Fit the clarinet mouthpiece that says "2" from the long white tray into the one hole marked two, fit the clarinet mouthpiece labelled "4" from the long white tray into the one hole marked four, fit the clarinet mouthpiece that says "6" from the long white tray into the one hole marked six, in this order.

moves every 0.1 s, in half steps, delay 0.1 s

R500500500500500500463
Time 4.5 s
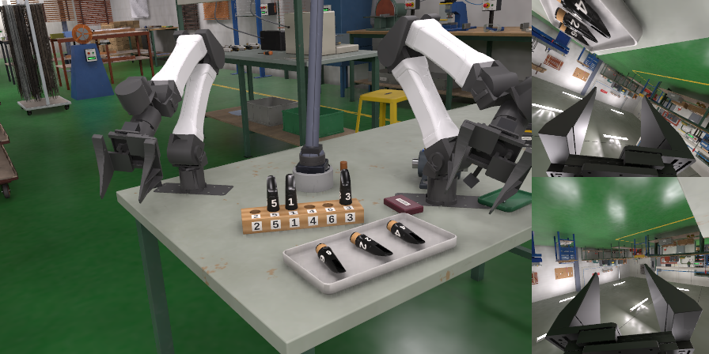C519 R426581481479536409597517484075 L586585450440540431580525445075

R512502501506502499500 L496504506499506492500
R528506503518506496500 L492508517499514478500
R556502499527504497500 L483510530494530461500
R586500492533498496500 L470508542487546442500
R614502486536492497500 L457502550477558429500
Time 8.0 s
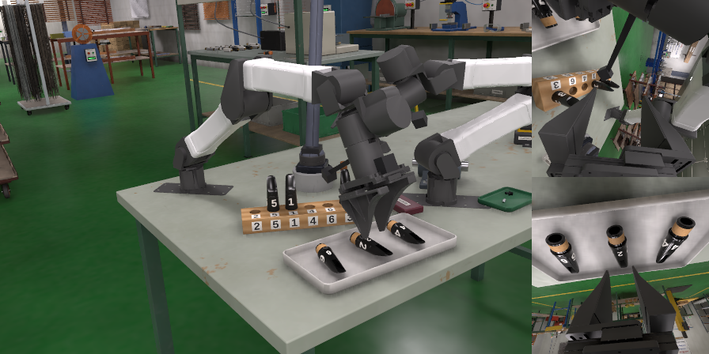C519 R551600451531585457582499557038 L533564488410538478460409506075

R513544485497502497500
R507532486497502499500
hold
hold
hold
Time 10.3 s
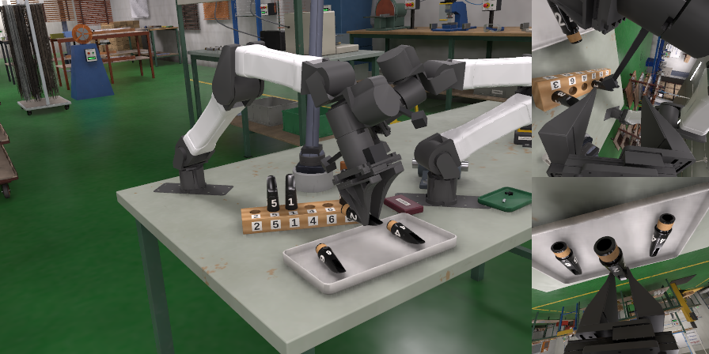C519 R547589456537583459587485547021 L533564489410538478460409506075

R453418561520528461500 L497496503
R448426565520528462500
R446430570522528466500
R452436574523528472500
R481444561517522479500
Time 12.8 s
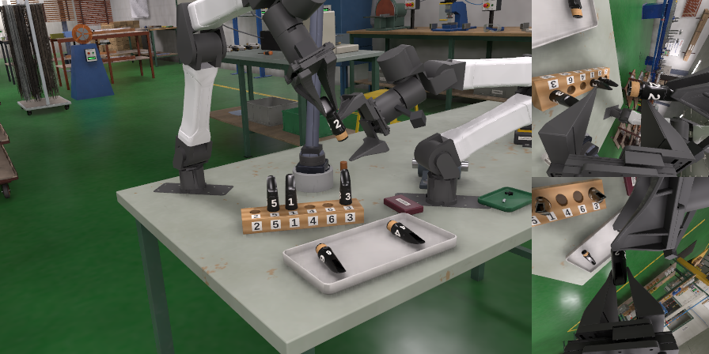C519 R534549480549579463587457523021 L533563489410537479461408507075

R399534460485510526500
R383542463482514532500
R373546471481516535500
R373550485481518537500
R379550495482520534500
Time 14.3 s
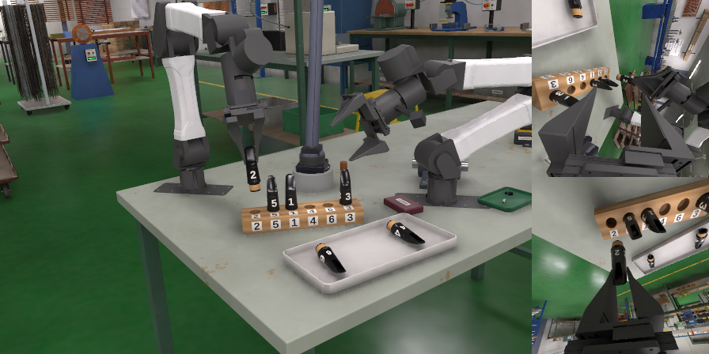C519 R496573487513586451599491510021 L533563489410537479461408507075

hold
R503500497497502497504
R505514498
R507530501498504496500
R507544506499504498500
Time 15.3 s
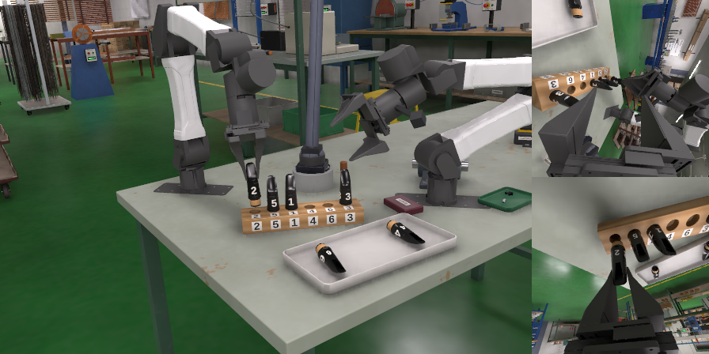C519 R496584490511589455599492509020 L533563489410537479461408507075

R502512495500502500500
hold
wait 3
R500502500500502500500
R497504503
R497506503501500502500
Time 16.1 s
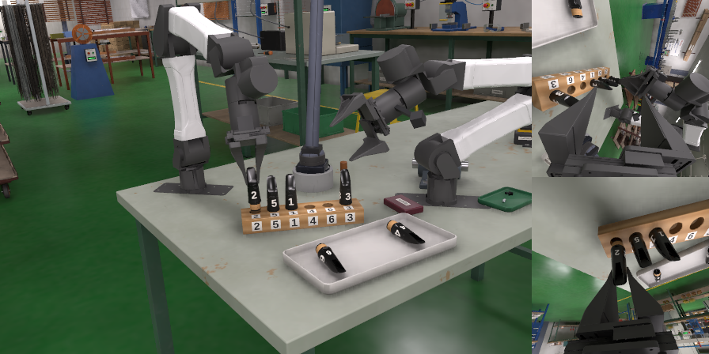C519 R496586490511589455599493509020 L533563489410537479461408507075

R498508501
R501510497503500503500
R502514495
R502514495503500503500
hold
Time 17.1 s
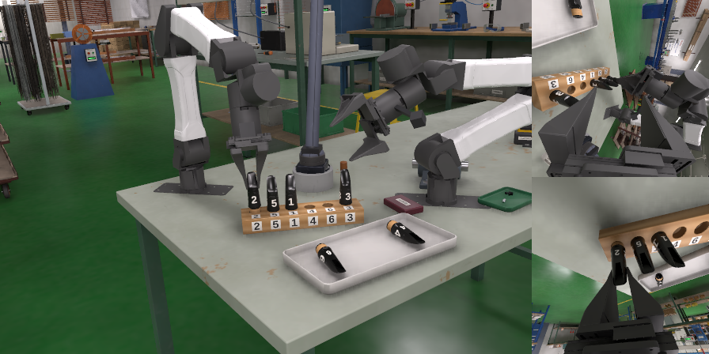C519 R496589490509590458599494509020 L533563489410537479461408507075

R501522497508500507500
R501522497
R500514496504502505500
R499508498
hold
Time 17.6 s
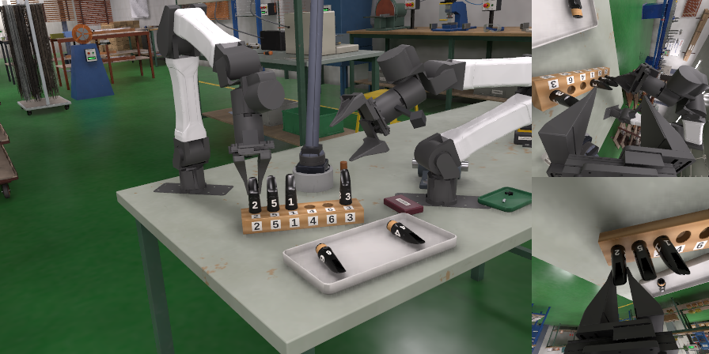C519 R496592489506592462600497509020 L533563489410537479461408507075

R499504498
R499504498501500502510
R499504498501500502504
hold
hold
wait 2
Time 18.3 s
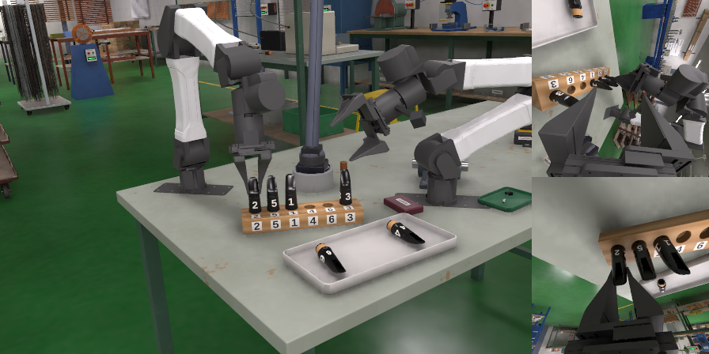C519 R496592489506592462600497509024 L533563489410537479461408507075

hold
hold
R490482511504502505500 L508506499503492497500
R481460522509502509500 L516512502508486494500
R487428519 L521516517512484492500
R500408511506504508500 L524518533512486492500
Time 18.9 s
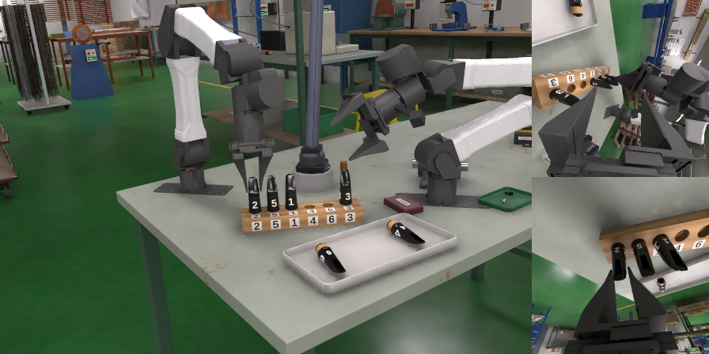C519 R497587489505593463600498509024 L533564492410539480459409505075

R536414493500502504500 L522516554511490495500
R572436474496498500500 L519512568508494499500
R602464463490492498500 L518508584507498506500
R619482453487488495500 L516502596505502511500
R626494453485484496500 L515502607506508517500
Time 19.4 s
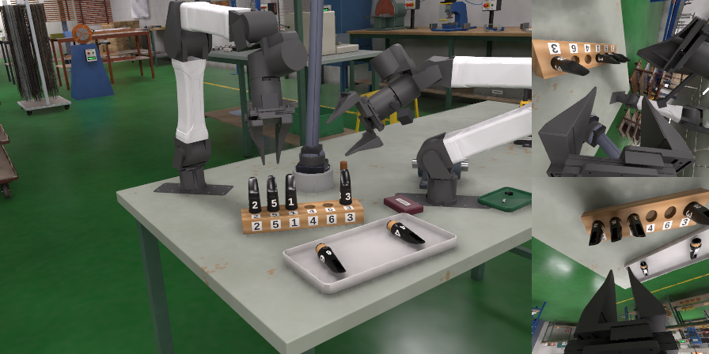C519 R511575484509591459599496514024 L534567512410544493456410504075

R625500451484482498500 L515502607506512519500
R620506455485482500500 L514506590504514518500
R615510458487482501500 L511506569504514514500
R610512462488482503500 L507502541503508512500
R606514463489482505500
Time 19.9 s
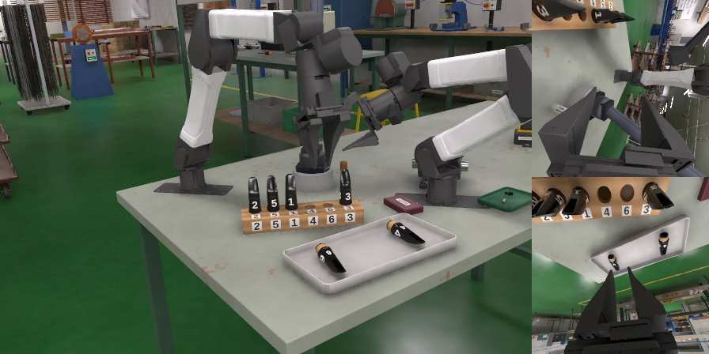C519 R536575476517587453596495526024 L537570530408539506462408512075

R609516460486482504500
R616520455485482500500 L500494500504496505500
R624524449479482492500
R625530446474482485500
R598552460478484490500
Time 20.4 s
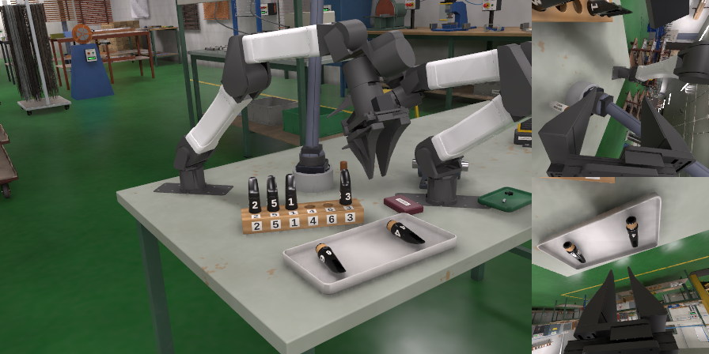C519 R559579468526581447593494537024 L537570531408538506463408512075

R571570468484486494500 L499496498
R546578480491490500500
R525574487497496503500
R513556490497498503500
R504538494499500503500
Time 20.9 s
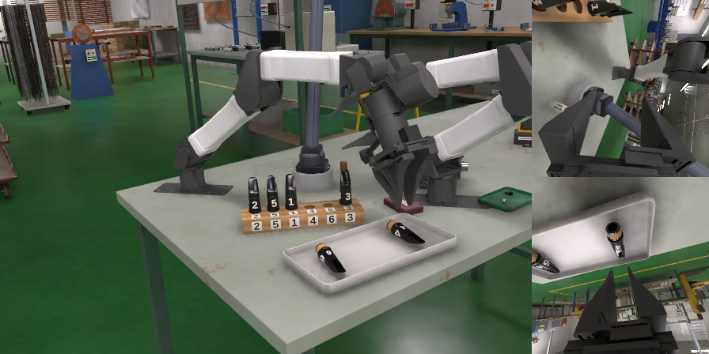C519 R568593465529579446591496542024 L537570531408538506463408512075

R500522496
hold
hold
hold
R511514480495500498514
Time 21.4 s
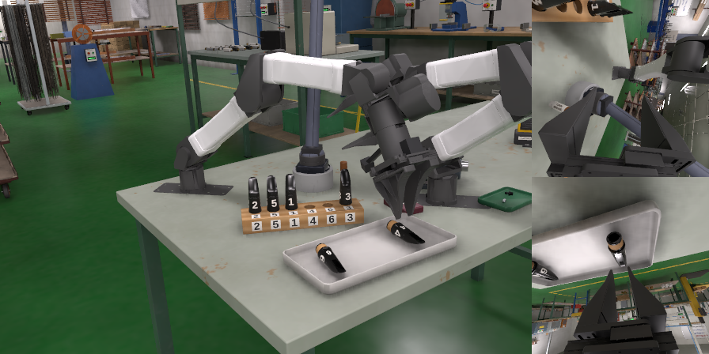C519 R567595465528580446591496542024 L537570531408538506463408512075

R516530467494500496500
R522546462
R520550467497498497500
R517540475499498498500
R511528484
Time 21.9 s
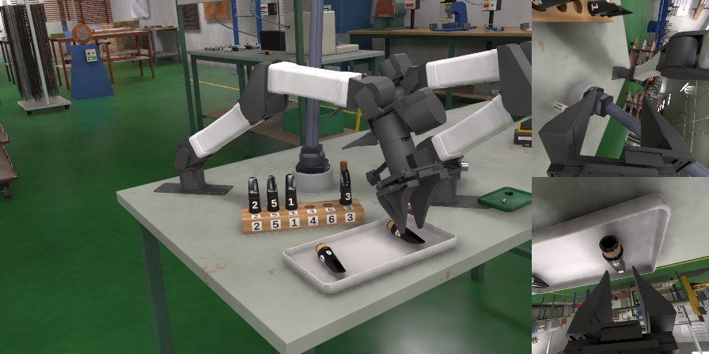C519 R570603461528579445591496541038 L537570531408538506463408512075

R509516490
hold
hold
R504504498
hold
R502504499500498500480
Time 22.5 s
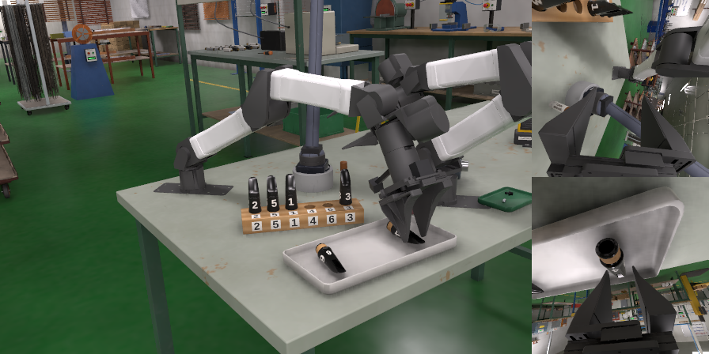C519 R570604459529579445591495541038 L537570531408538506463408512075

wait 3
R502504499500498500496
hold
hold
R501480497499498498508
R499456498498498495500
R502422495494498487500
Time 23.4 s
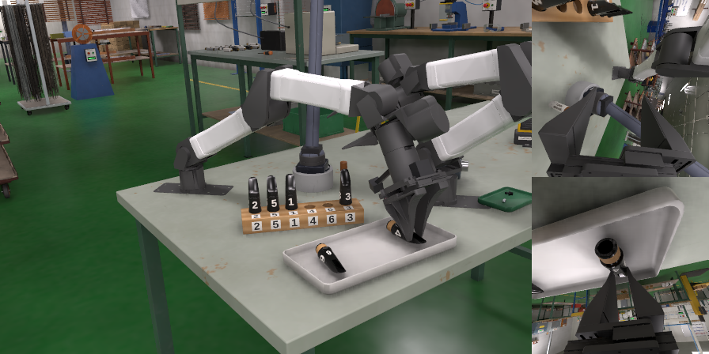C519 R571603459529578445591495541021 L537570531408538506463408512075

R499396498494498481500
R488380508503502477500
R471380519514504476500
R451394528525508478500
R433408536531508482500 L498496496501498502500
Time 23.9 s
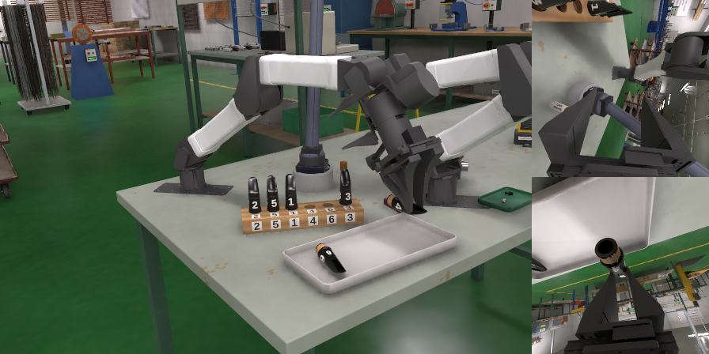C519 R569584458538573443590485540021 L537570531408538506463408512075

R422422537530508478500 L497500484495500494500
R418434537525506472500 L494504468491502484500
R405448542523506468500 L488500444488502479500
R402456546519508463500 L484494424488502477500
R401462549518510466500 L477482414491502484500
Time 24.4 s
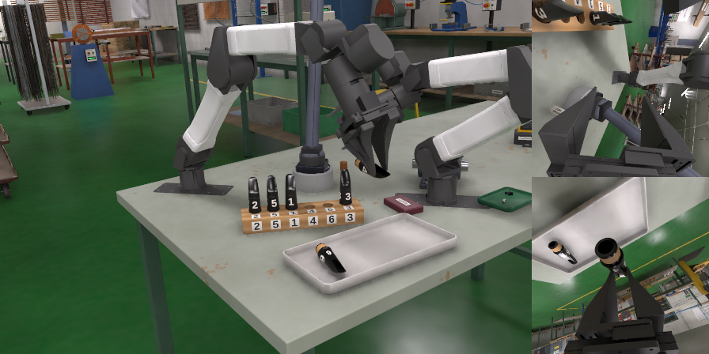C519 R550571465542577452590470531021 L535569524408540501460409509075

R406464551517510470500 L472472414493502494500
R437464546513510479500 L473468416495502502500
R475466542509508490500 L474466417493502510500
R509472531504504494500 L478464420493498514500
R525480522503500497500 L481466428492498517500
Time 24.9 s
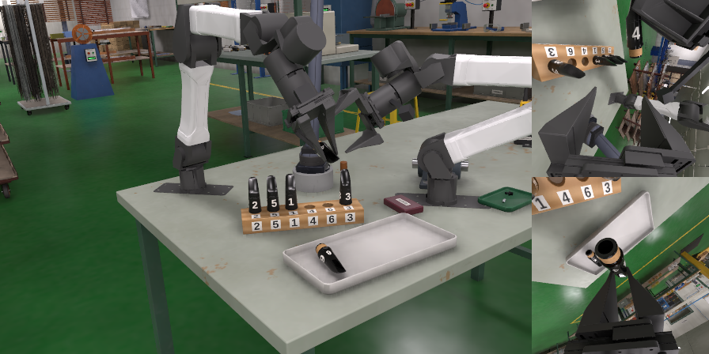C519 R535565473548575455588457523021 L532563501409540487459409506075

R518488512 L487476442492496512500
L492484458495496509500
L493488479496498506500
hold
hold
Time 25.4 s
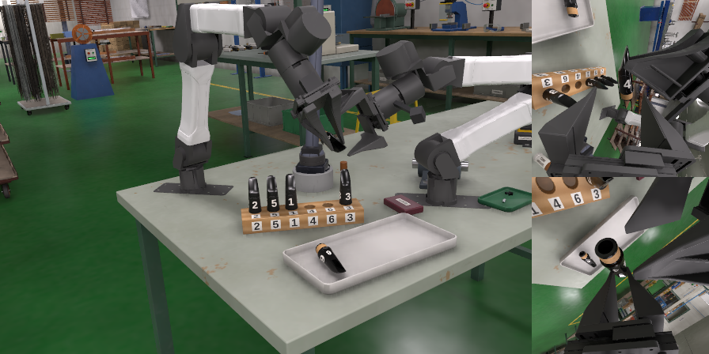C519 R538563475550575456587456523021 L532561489409536478462408506075

hold
R515488513504504505500
R526474524510504507500
R520462526510500509500
R495462524515496509500
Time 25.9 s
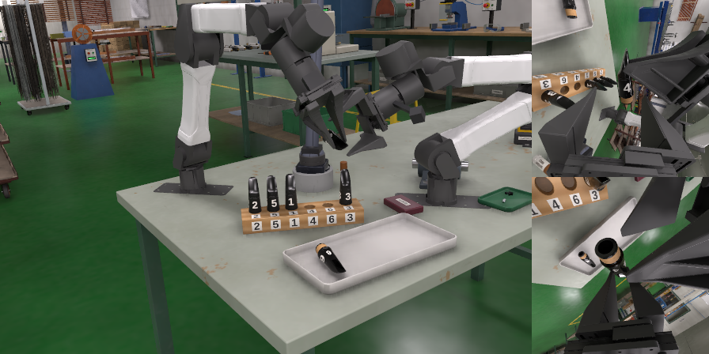C519 R541560476550575457586456524021 L532560489409535478463407506075

R467462528516494512500
R452454535518494512500
R451448542517494508500
R456450548513494505508 L498500501
R469466549512494503500
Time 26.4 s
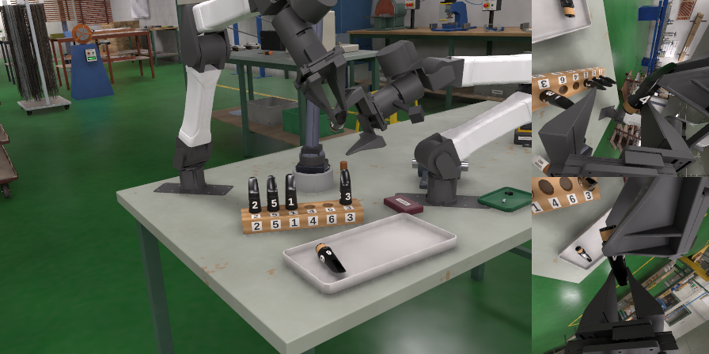C519 R538548477550577459587456523021 L532560489409534478464407506075

R480480544
R484488523505494502500
R480494500501494502500
R468500483495498504500
R455510472491502510500
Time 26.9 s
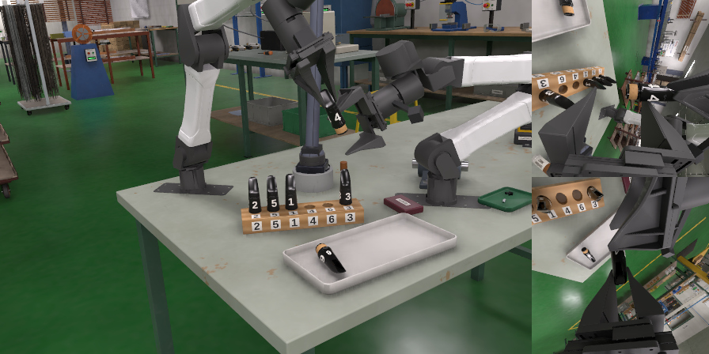C519 R535544481549578462587456523021 L531560489408534479464407506075

R438524464488510518500
R432536460485518526500 L504504498502498499500
R450554472484526529500 L524528496513488485500
R477570493485530531500 L551552492525476472500
R498578514487530530500 L581566490534460459500
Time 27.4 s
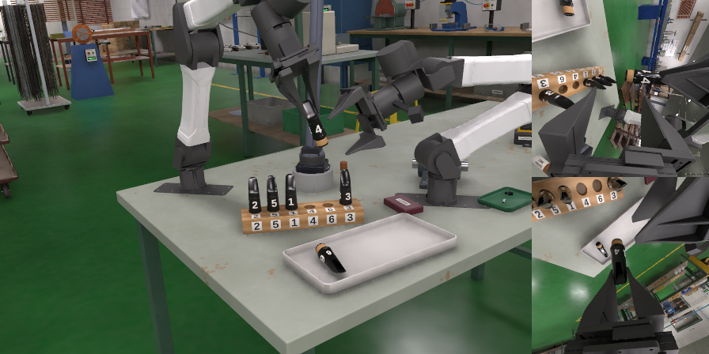C519 R525552477536583457593469517021 L532561490409536479462407504075

R512578532488528527500 L605570490536448453500
R511568539488524523500 L610560492527446457500
R508556542489520520500 L606546492515448469500
R506544537492514512500 L587530494501460482500
R505532531494510505500 L563516494493472494500
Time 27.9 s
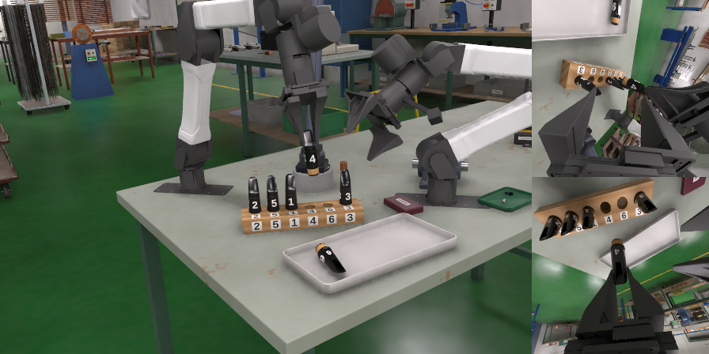C519 R526567487516587453599487509021 L544569495423560476444420480075

R500524524496506500500 L540506497489486500500
R499516518496504500500 L521500502491494504500
R501506508497502497500 L511496500494498505500
hold
L505496491
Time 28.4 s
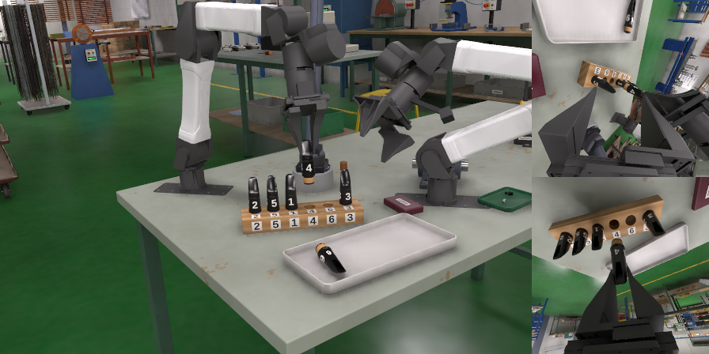C519 R526572493512587453599490508021 L549572498426561472442420481075

hold
R505500496497502497504
R512512497495498494500
R519528498495494489500
R518540501
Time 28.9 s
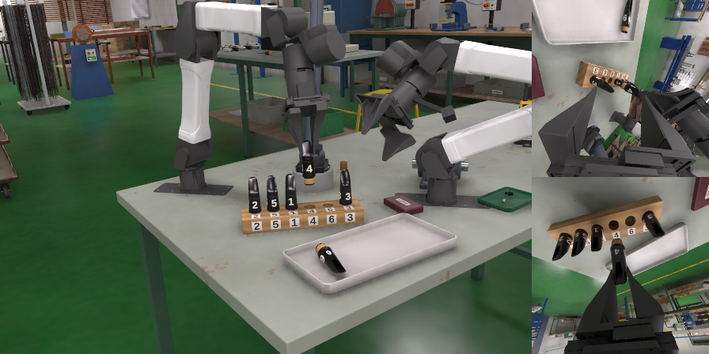C519 R526574493513587452599490508021 L550572497425560471444420479075

R518544501495494489500
R513538501496494491500
R511532500497496493500
R507522497498496495500
R505516498498496496500
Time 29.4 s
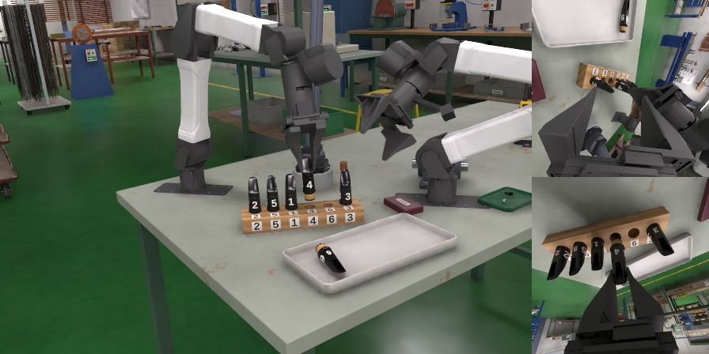C519 R526583494515587452599489510021 L550572497425560471444420480075

R505508498499496498500
R505504498
hold
hold
hold
R500502500500500500500
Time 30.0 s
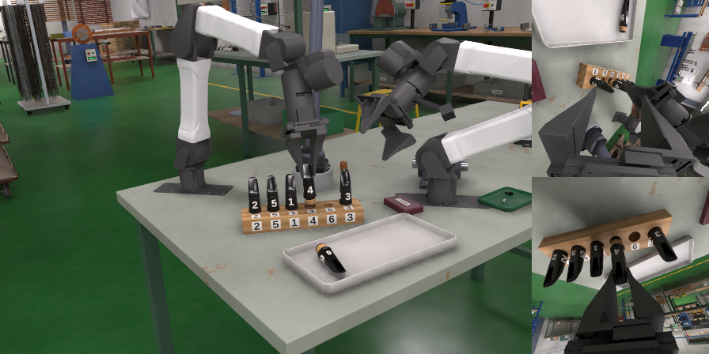C519 R526585494515587452599488511021 L550572497425560471444420480075

R496502500
R496504500501502502500
R497506499
R501510497502500504500
R501514497
R501514497502500504500
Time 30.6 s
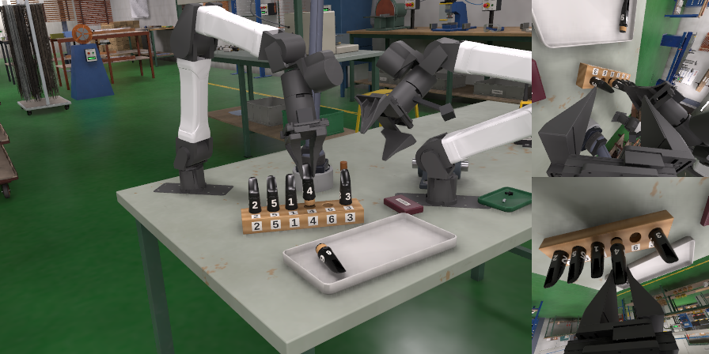C519 R525586494514587453599489510021 L550572497425560471444420480075

hold
hold
hold
R501510497503500503500
R503520497504502505500
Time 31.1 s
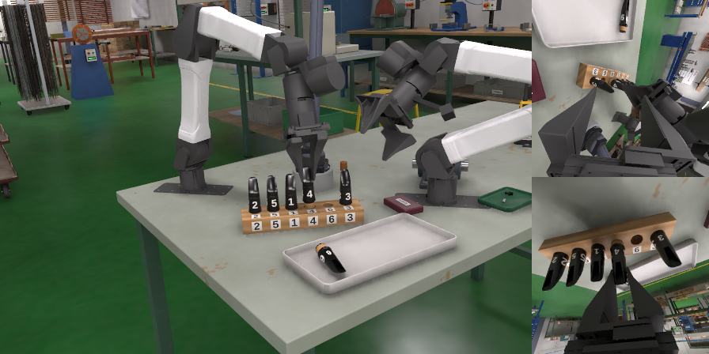C519 R525587494513588453599490510021 L550572497425560471444420480075

R503526497505502506500
R503526497505500506500
R501518497
hold
hold
